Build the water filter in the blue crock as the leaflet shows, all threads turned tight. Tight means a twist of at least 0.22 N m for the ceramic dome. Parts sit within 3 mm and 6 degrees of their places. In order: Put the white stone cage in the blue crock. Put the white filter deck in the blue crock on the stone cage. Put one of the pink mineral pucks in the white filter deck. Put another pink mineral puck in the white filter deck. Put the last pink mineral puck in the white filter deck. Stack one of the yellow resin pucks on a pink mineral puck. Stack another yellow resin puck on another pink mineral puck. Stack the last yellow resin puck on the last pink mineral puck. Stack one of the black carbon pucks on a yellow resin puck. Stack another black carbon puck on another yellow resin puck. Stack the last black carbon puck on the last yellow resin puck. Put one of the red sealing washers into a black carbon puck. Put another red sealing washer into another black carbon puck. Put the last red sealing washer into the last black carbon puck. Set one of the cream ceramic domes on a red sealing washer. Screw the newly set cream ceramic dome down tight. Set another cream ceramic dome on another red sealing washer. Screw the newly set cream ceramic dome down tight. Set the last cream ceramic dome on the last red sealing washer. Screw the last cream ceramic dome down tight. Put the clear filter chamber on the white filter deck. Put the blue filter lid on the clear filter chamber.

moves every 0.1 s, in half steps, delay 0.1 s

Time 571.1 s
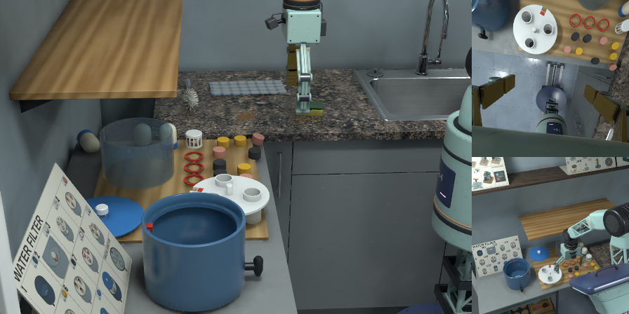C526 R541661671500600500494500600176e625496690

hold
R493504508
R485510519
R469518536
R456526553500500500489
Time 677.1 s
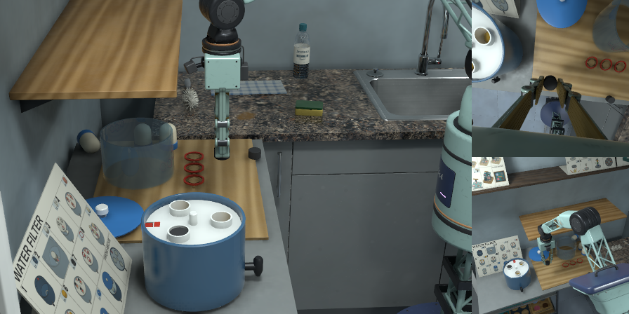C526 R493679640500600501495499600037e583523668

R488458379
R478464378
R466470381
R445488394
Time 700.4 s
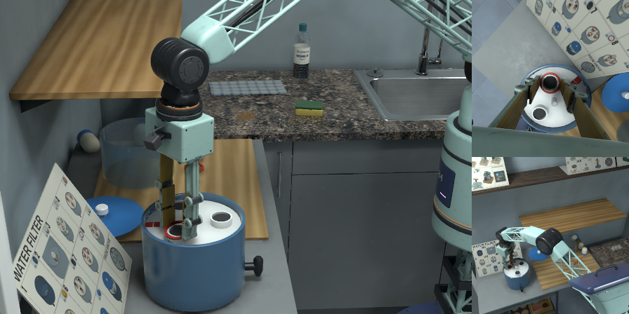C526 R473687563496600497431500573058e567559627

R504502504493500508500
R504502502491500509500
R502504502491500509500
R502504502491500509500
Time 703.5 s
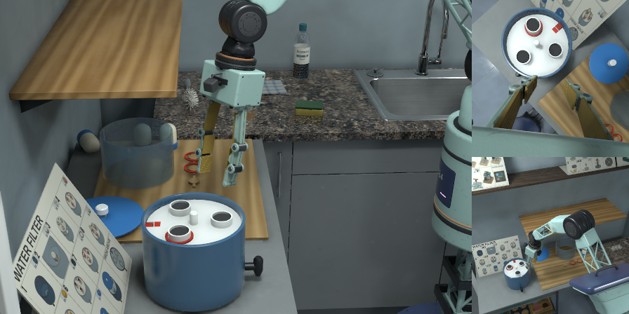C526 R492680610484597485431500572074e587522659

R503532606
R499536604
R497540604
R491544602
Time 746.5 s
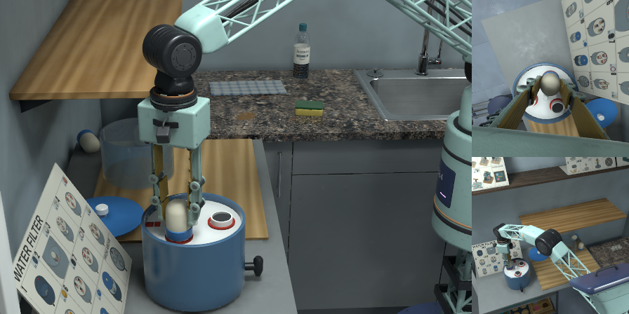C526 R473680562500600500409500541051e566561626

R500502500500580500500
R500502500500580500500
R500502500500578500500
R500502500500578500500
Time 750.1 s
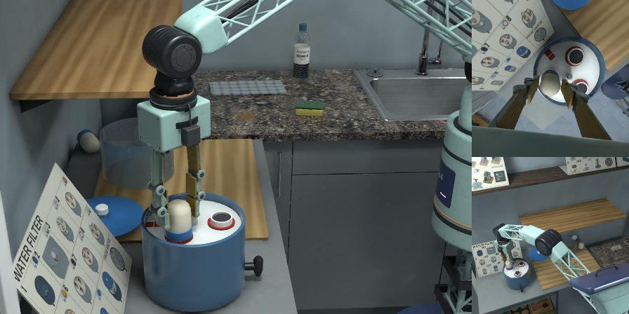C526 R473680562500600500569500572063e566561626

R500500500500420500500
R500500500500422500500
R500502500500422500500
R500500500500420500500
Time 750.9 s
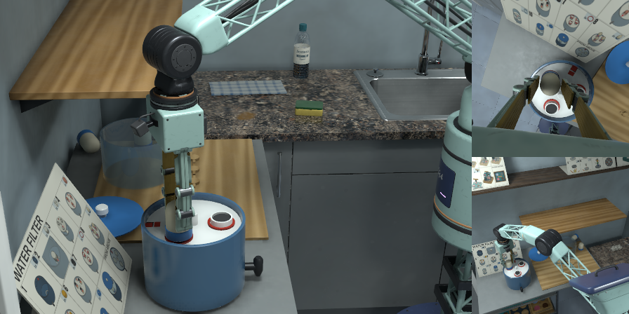C526 R473680562500600500455500589063e566561626

R500500500500420500500
R500500500500422500500
R500500500500422500500
R500500500500420500500
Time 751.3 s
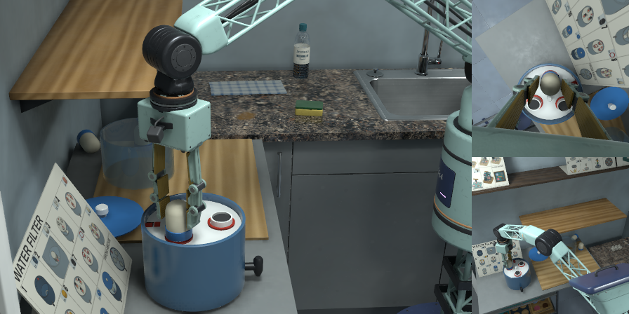C526 R473680562500600500412500547063e566561626

R500500500500420500500
R500500500500422500500
R500500500500422500500
R500500500500420500500
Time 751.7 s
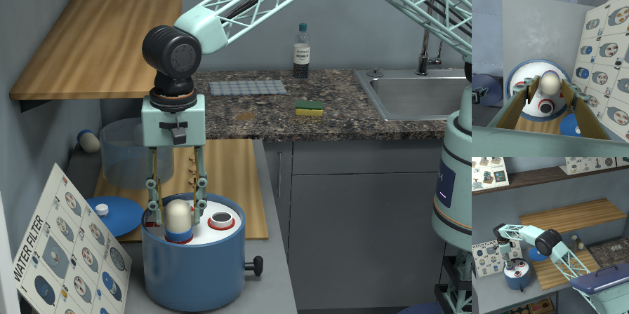C526 R473680562500600500401500487063e566561626

R500500500500420500500
R500500500500420500500
R500500500500422500500
R500500500500422500500
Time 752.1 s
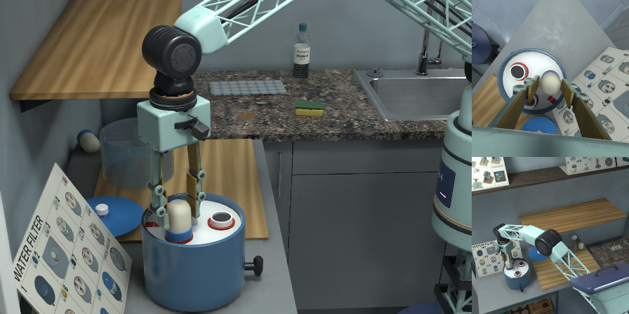C526 R473680562500600500422500437063e566561626

R500500500500420500500
R500500500500420500500
R500500500500422500500
R500500500500422500500
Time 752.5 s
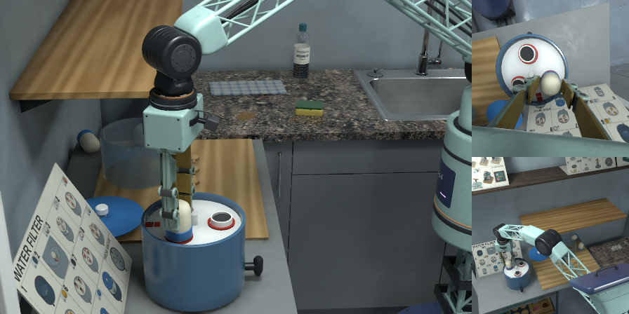C526 R473680562500600500480500402063e566561626

R500500500500430500477
R500500500500462500500
R500500500500490500500
hold
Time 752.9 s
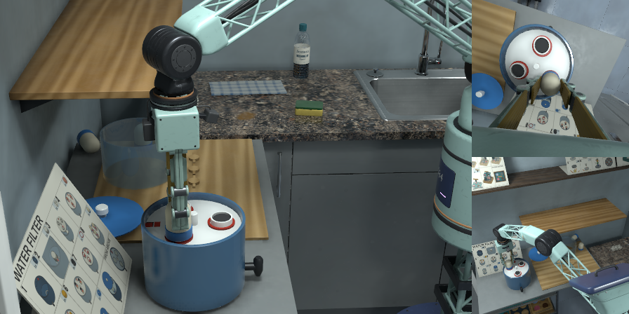C526 R473680562500600500520500402052e566561626

hold
hold
R500500500498534500500
R500500500498570500500
R500500500500580500500
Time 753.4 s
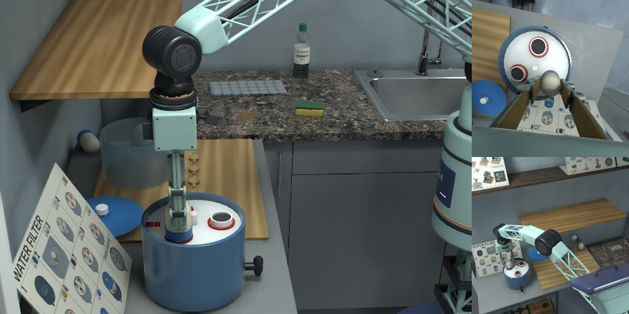C526 R473680562500600500502500400052e566561626

R500500500500578500500
R500500500500580500500
R500500500500580500500
R500500500500578500500
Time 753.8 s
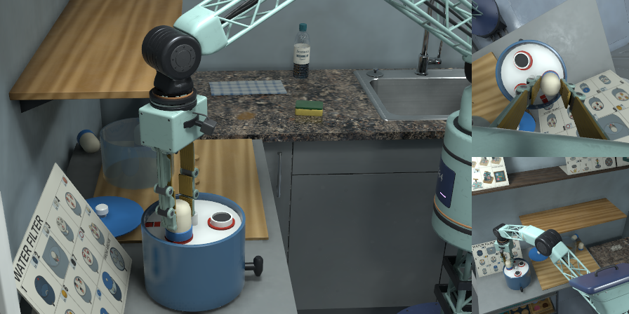C526 R473680562500600500443500418052e566561626

R500500500500578500500
R500500500500580502500
R500500500500580502500
R500500500500580500500
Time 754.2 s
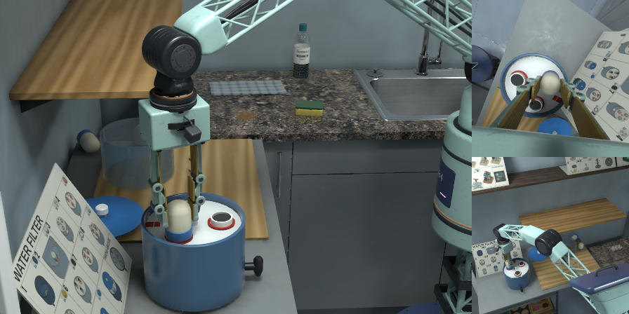C526 R473680562500600500406500465052e566561626

R500500500500580500500
R500500500500580502500
R500500500500578500500
R500500500500578500500
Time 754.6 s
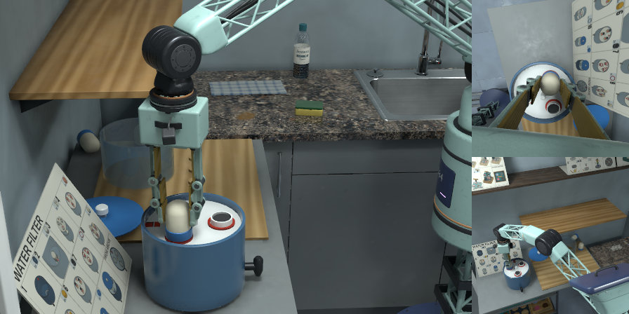C526 R473680562500600500404500526052e566561626

R500500500500580502500
R500500500500580500500
R500500500500578500500
R500500500502578500500
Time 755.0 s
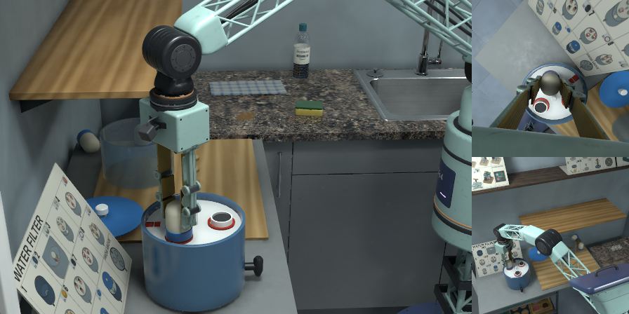C526 R473680562500600500437500577052e566561626

R500500500500580500500
R500500500500580500500
R500500500502580500500
R500500500502580500500
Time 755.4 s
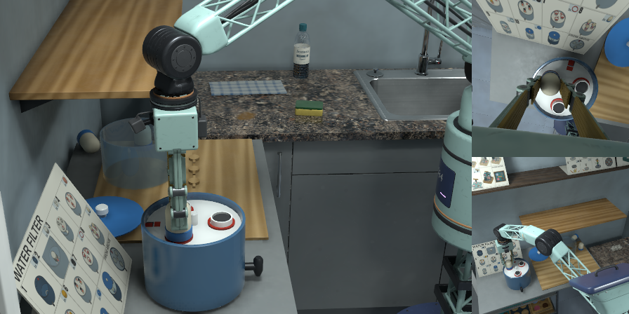C526 R473680562500600500485500599052e566561626

R500500500500578500500
R500500500502578500500
R500500500502580500500
R500500500500580500500
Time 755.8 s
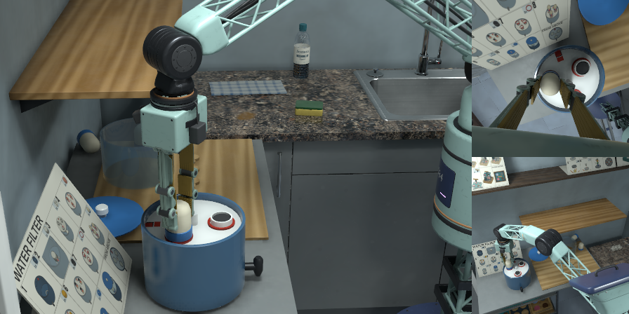C526 R473680562500600500552500585052e566561626

R500500500500580500500
R500500500500580500500
R500500500500578498500
R500500500500578498500
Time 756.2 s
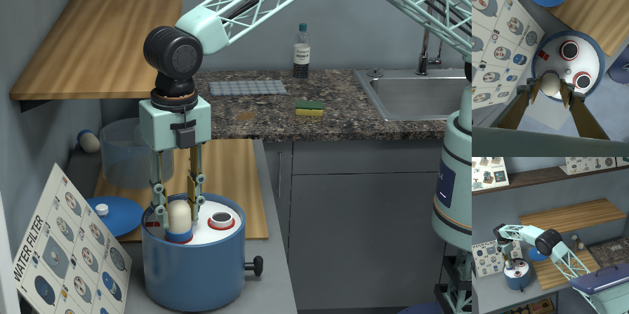C526 R473680562500600500592500539052e566561626

R500500500500580498500
R500500500500580498500
R500500500500580498500
R500500500500580500500
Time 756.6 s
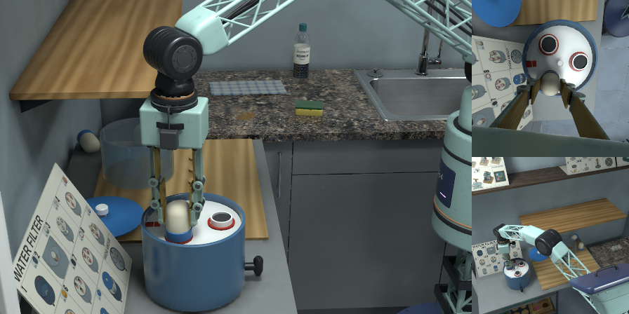C526 R473680562500600500598500479052e566561626

R500500500500578500511
R500500500500556500500
R500500500500524500500
hold
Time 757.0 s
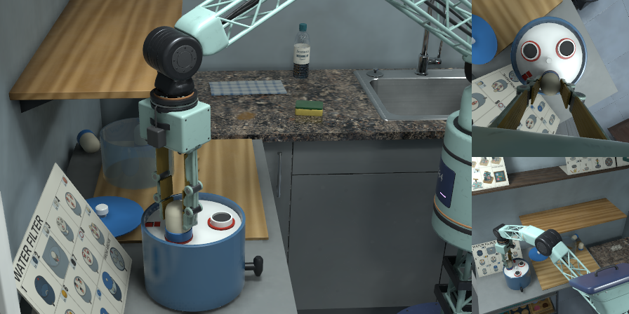C526 R473680562500600500578500437052e566561626

hold
R500500500500478500500
R500500500500446500500
R500500500500426500500
